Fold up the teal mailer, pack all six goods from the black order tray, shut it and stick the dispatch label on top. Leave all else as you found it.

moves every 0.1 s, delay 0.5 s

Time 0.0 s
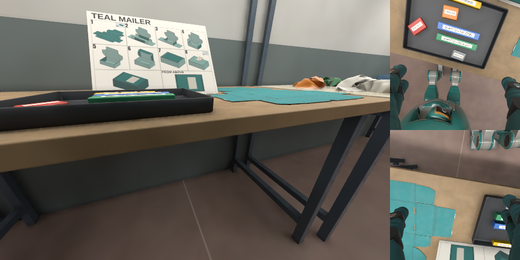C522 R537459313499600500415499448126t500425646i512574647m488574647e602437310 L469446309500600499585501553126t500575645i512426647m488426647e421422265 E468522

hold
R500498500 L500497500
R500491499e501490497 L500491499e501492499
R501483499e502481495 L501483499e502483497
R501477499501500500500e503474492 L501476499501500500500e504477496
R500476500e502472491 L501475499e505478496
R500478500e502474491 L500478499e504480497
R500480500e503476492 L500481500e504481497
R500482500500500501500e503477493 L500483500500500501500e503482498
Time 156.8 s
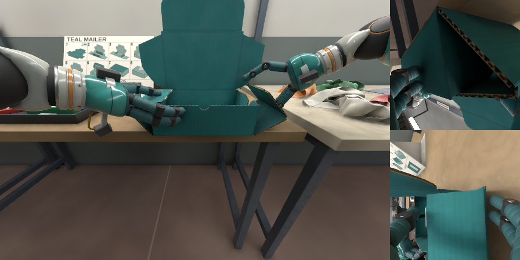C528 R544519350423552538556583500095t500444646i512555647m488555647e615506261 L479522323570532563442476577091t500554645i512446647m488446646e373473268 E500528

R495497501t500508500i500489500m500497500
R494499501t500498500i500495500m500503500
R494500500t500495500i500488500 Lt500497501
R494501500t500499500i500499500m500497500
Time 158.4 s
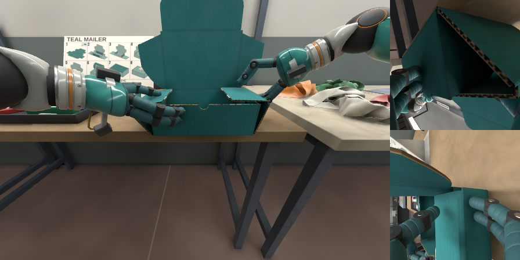C528 R536517350423552538556583500042t500471644i512526645m488533646e613505264 L479522323570532563442476577091t500554645i512446647m488446646e373473268 E500528

Lt500496500i500501500m500502500
Lt500493500i500503500m500504500
Lt500492500m500505500
Lm500503500
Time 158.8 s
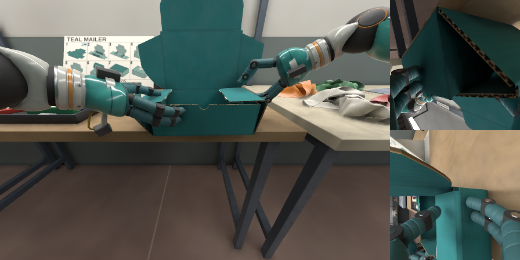C528 R536517350423552538556583500036t500473644i512523645m488530646e613505264 L479522323570532563442476577092t500555645i512446647m488446646e373473268 E500528

Lt500495500i500501500m500502500
Li500500501
Lt500496500m500501500
Lt500497501i500499500
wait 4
Lm500501500
Lt500497500
hold
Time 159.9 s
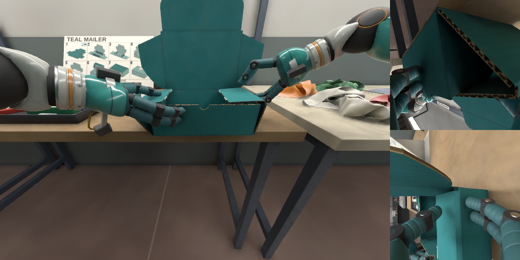C528 R536517350423552538556583500035t500473644i512522645m488529646e613505264 L479522323570532563442476577092t500555645i512446647m488446646e373473268 E500528

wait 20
Li500499500
hold
hold
hold
Lt500496501i500501500
Lt500495501
hold
hold
hold
hold
hold
hold
hold
hold
Lt500496500
hold
hold
hold
hold
Lt500497501
hold
hold
hold
hold
Lt500496500
hold
hold
hold
hold
hold
hold
Lt500497500
Li500499500
hold
Lt500497501
hold
hold
Lt500495500i500501500
Li500502500m500502500
Lt500494500
Lt500495501
hold
Lt500496501i500499500m500501501
hold
Lt500497500
Lm500501500
Lt500495500i500501500m500502500
Lt500494501i500502500m500503500
hold
Li500501500m500502500
Lt500496500
Li500499500m500501500
hold
Lt500497500
Lt500497501
Lm500501500
hold
Li500499500
hold
hold
Lt500496500i500501500
Lt500495500m500502500
hold
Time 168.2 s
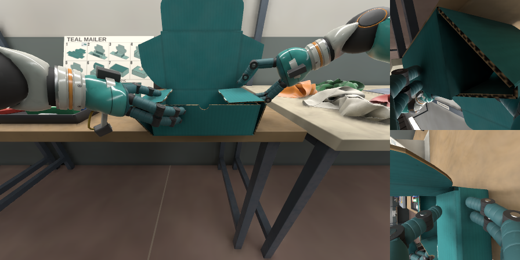C528 R536517350423552538556583500035t500473644i512522645m488529646e613505264 L479522323570532563442476577092t500555645i512446647m488446646e373473268 E500528

hold
Lm500501500
hold
Lt500497500
Li500499500m500501500
Lt500497501
hold
hold
hold
hold
hold
hold
Lt500496500
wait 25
R500500500
R501497500500500502500t500499500i500501500
R504495500500500504500t500497501i500504501m500501500
R509498501500500506500t500494501i500508501m500503500
R512503501500500507500t500498501i500505501m500499500
R512507500500500507500
R510508500500500507500t500504500i500496500m500500501
R507508500500500505500t500505500m500501500
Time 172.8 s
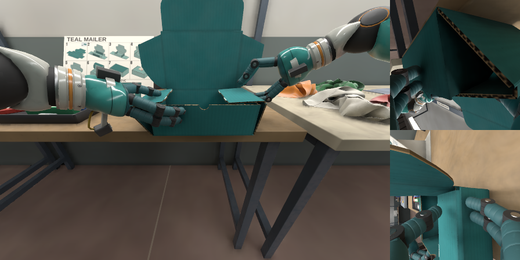C528 R537516350422550538554584500036t500473644i512523646m488529646e613506263 L479522323570532563442476577092t500555645i512446647m488446646e373473268 E500528

R505507500500500503500t500508500i500495500m500502500
R503505501t500505500i500495500
R501505501t500505500i500496500
Rt500504500i500495500
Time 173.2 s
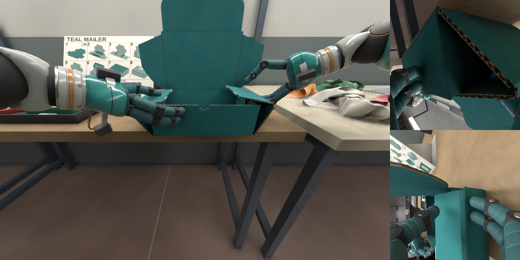C528 R542517350417541538545589500040t500471645i512528646m488529647e613510259 L479522323570532563442475577092t500555645i512446647m488446646e373473268 E500528

Rt500502500i500499500m500497500
Rt500507498i500495499m500493499
Rt500504498i500497499m500495499
Rt500505499i500496499m500495499
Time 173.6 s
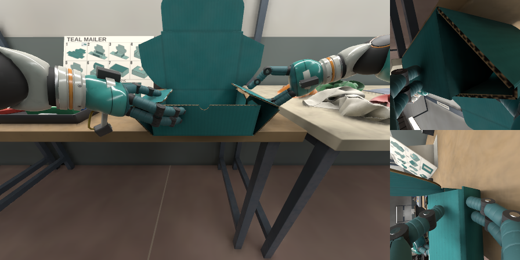C528 R543520350416539538542591500031t500478645i512522646m488531647e613512258 L479522323570532563442475577091t500555645i512446647m488446646e373473268 E500528

Ri500495499
R499499500500500499500
R493496500500500495500i500495499m500497500
R485493501500500490500t500503499i500495499
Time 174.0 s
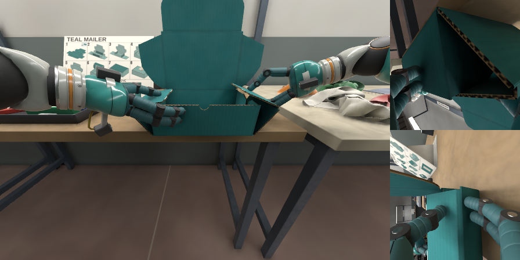C528 R543520350416539538542591500024t500482644i512520646m488526646e613512258 L479522323570532563442475577091t500555645i512446647m488446646e373473268 E500528

R480494501500501489500t500504499e499489514
R479496501501502489500m500498500
R484498501502503484500
R491500502503503479500
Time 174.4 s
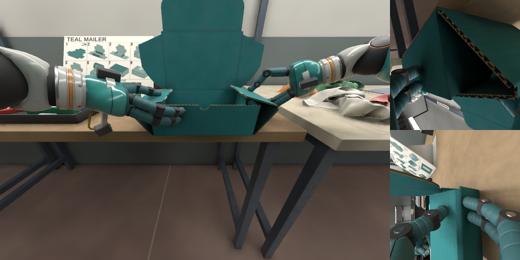C528 R543520350417541538544590500021t500483645i512519646m488525646e613511258 L479522323570532563442475577092t500555645i512446647m488446646e373473268 E500528

R494501502504503476500
R494503502504503474500t500502500i500498500m500497500
R495504502504503473500 Lt500499500
R495505502505503473500
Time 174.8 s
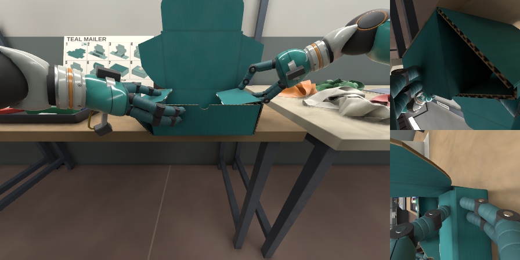C528 R534517350429557541562578500016t500486644i512514645m488524646e613504265 L479521323570532563442475577092t500555645i512446647m488446646e373473268 E500528

R495507502506503474500 Lt500499501
R495510502507503474500t500501500i500499500
R495515502508502477500t500501500i500499500
R497520501510502481500t500497502i500502501m500497501 Lt500497500
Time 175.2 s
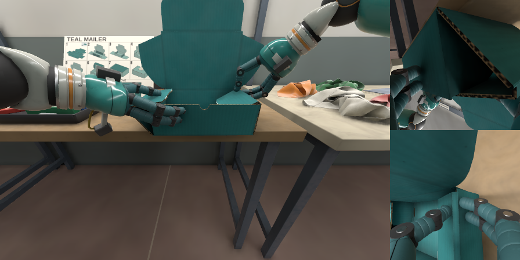C528 R532518351452574547584554501014t500487644i512514645m488521646e612497272 L479521323570532563442476577092t500555645i512446647m488446646e373473268 E500528

R499524500510501487500t500497501 Lt500499500i500501500
R500524499509500492500m500496500 Lt500498500
R500517499t500504499i500497499m500499499
R500508499502500499500t500509497i500494498m500497498
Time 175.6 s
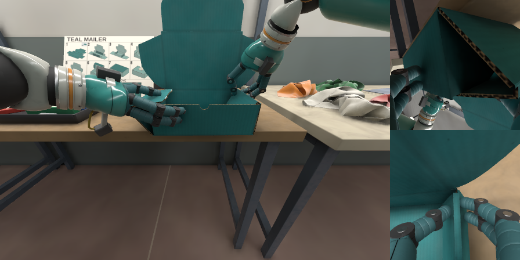C528 R531521352489581558599514500014t500487644i512515646m488520646e602491283 L479521323570532563442476577092t500556645i512446647m488447646e373473268 E500528

Rt500511496i500492497m500496498
Rt500507497i500493498m500497499
R499501500499499500500t500503499i500495499 Lt500497501
Rt500500501i500497499m500499500
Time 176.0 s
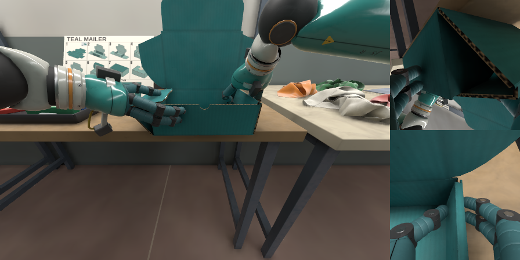C528 R531529352500574568600500499017t500483646i512517647m488517647e599495283 L479521323570532563442476577092t500556645i512446647m488447646e373473268 E500528

Rt500499501i500498500m500501501
R499501500500500500500t500506498i500492497m500495499
R500502500501500500500t500516492i500484494m500487495
R500503500t500525486i500476489m500480491 Lt500497500
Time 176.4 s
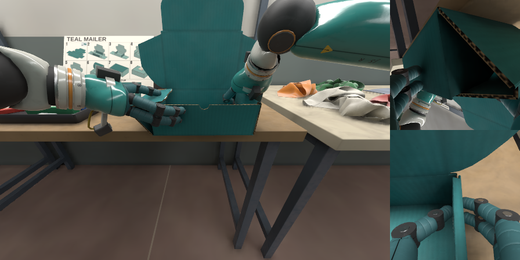C528 R531530352501573568600500499008t500489644i512514646m488515645e599496283 L479521323570532563442476577092t500556645i512446647m488447646e373473268 E500528

R499503500501500500500t500521487m500481491 Lt500496500
R499503500501500500500t500522487i500477489m500481491 Lm500499500
R500503499501500500500
hold
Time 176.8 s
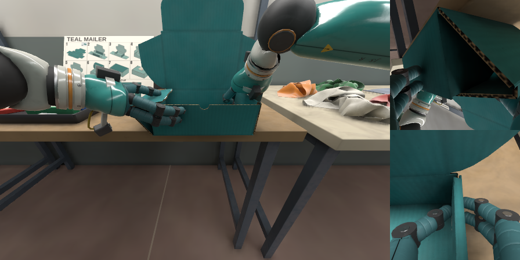C528 R532530352501572569600500499005t500491643i512513646m488514645e599496282 L479521323570532563442476577092t500555646i512446647m488447646e373473268 E500528

Ri500477489
R500501500
R500500500500499501500 Lt500496501m500501500
R500499500
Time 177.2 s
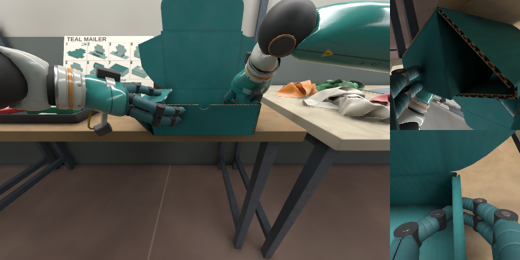C528 R532530352501571571600500499003t500492643i512512645m488512644e600497282 L479521323570532563442476577092t500555645i512446647m488446646e373473268 E500528

R499498500500500500500
R499497500
R499497500t500519490i500479491m500483493
R500497500t500521488i500477489m500481491
R500497500
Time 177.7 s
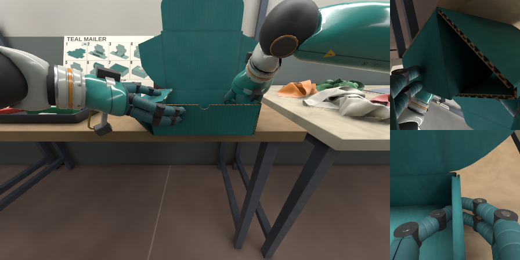C528 R532530352500571571600500500003t500492643i512512645m488512644e600497282 L479521323570532563442476577092t500555645i512446647m488446646e373473268 E500528

R499497500t500522487
hold
R500498500 Lm500500501
R500498500
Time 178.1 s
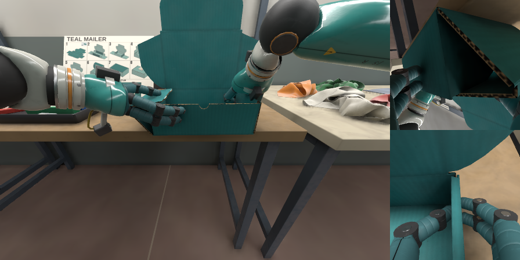C528 R532529352500571571600500499003t500492643i512512646m488512645e600496282 L479521323570532564441476577091t500555646i512446647m488446646e373473268 E500528

hold
R500499501 Lt500495501m500501500
hold
hold
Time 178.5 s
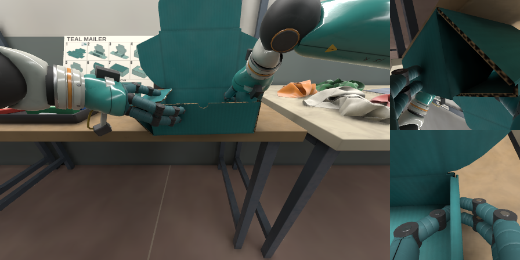C528 R532528351500571571600500500003t500492643i512512646m488512645e600496282 L479521323570532564441476577092t500555646i512446647m488446646e373473268 E500528

Lm500501500
R500502500t500517491i500483492m500485493
R500506500501500500500t500511495i500488495m500490496
R500510500502500500500t500508497i500490496m500492497 Lt500494500
R499511499503500500500t500505498i500492497m500494498 Lm500502500
R499511499t500504499i500493498m500495499
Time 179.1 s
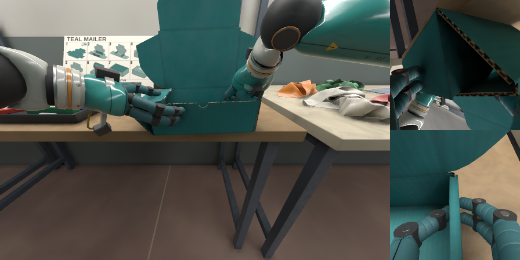C528 R532528352500571571600500500003t500492643i512512646m488512645e600496282 L479521323570532564441475577092t500555646i512446647m488446647e373473268 E500528

R499514499501499500500t500502499i500494498m500496499
R499516499501499500500t500501500i500494498m500497499
Rt500503499i500495499m500499500
Lt500495500
